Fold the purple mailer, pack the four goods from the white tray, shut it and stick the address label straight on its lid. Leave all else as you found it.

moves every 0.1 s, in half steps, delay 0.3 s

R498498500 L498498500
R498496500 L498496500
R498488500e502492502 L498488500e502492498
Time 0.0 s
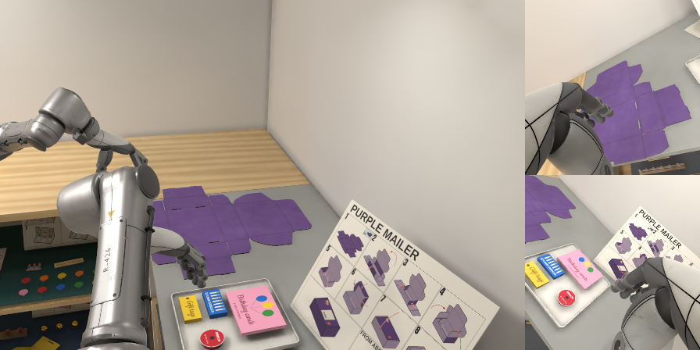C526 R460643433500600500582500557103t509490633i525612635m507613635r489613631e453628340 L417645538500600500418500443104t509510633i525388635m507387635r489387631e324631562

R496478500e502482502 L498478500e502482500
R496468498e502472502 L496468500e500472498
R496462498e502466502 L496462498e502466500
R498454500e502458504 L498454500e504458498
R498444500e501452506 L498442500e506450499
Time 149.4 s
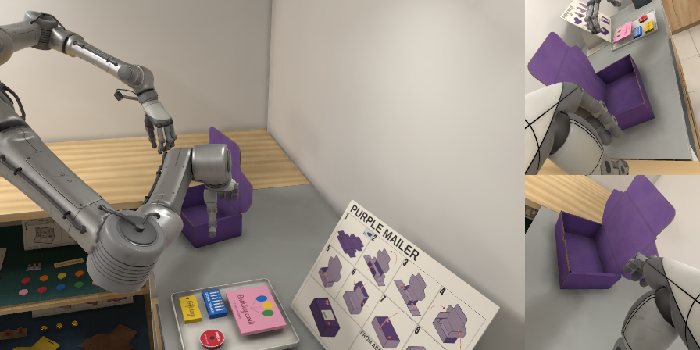C526 R477664529500600500516500599103t506462617i525642612m506641614r489639612e449617420 L421662640500600500429500570028t515472634i525427636m506428635r489427632e325576668

R514506463500526500500t501507506i500490509m500490509r500489510
R517508456500534500500t501511509i500489509m500489509r500489509
R522508452500536498500t501511508i500489509m500489509r500489508
R522510450500538498500t501511505i500489508m500489508r500489508
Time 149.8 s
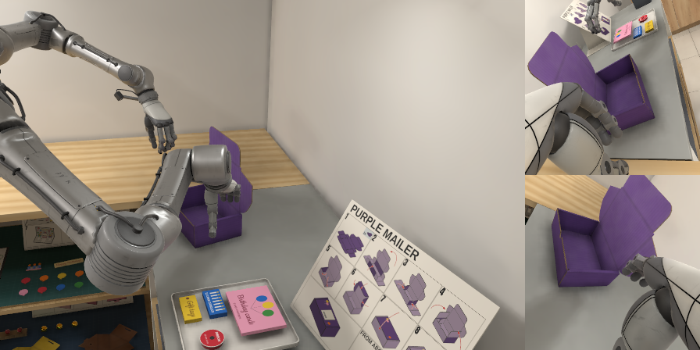C526 R478665527500600500521500598103t506463616i525638616m506639616r489637614e447617419 L421662640500600500429500570028t515472634i525427636m506428635r489427632e325576668

R522510450500538500500t501509504i500489507m500489507r500495504
R522510452500538500500i500494503m500494503r500495503
R522510452500536500500t501504501i500496502m500496502
R522510452498536498500t500503501
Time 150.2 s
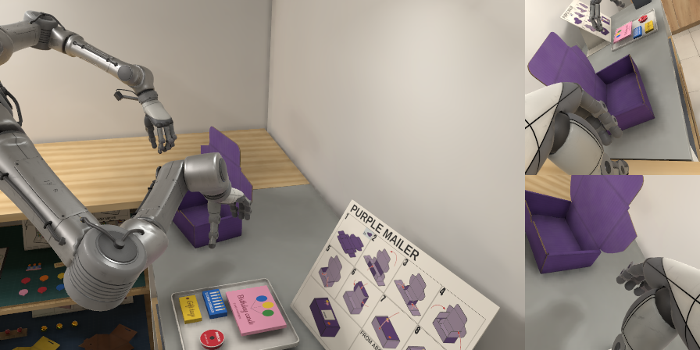C526 R483667518500600500545500589103t507476626i525625628m506625628r489624625e441620412 L421662640500600500429500570028t515472634i525427636m506428635r489427632e325576668

R522508450498536498500t499502501i500495502m500496501
R522510452500538500500i500500501m500500501
R522510452500538500500t500506501i500499500m500499500
R522510452498536500500t500501500i500502499m500502500
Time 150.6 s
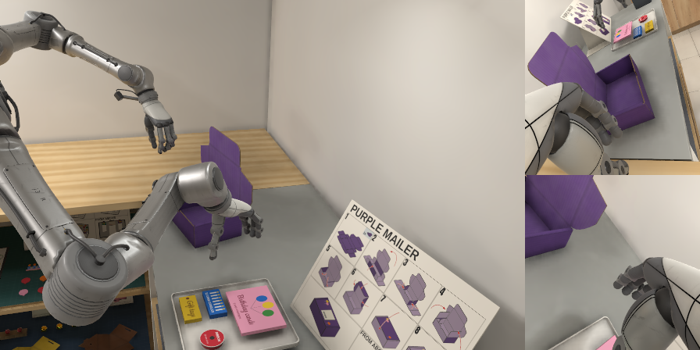C526 R487669509499600501565500576103t508483629i525618631m506618632r489619628e435623408 L421662640500600500429500570028t515472634i525427636m506428635r489427632e325576668

R522508452498536498500m500501500
R522508452498536500500
R519508458500532500500
R516506466500526500500
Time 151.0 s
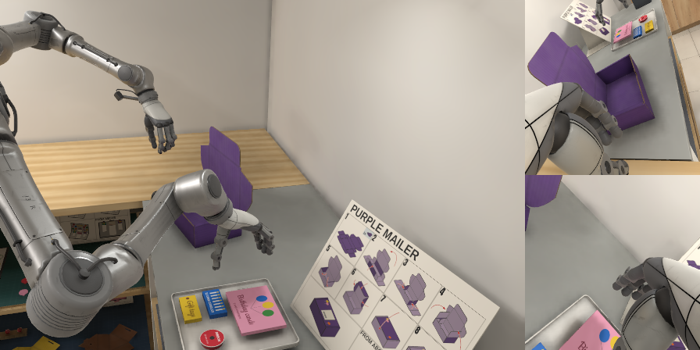C526 R493671498499600501585500553103t509487631i525616632m506617633r489619628e430627406 L421662640500600500429500570028t515472634i525427636m506428635r489427632e325576668

R509504479498518498500
hold
R498500498
hold
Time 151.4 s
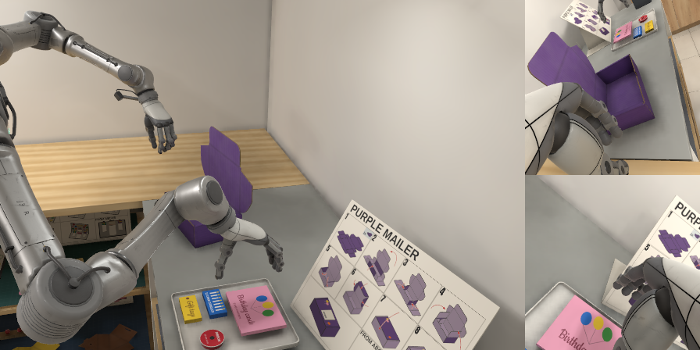C526 R497673489499600501595500533103t508485630i525617632m506618633r489619628e426630405 L421662640500600500429500570028t515472634i525427636m506428635r489427632e325576668

hold
R502514498
R510540499
R516562500
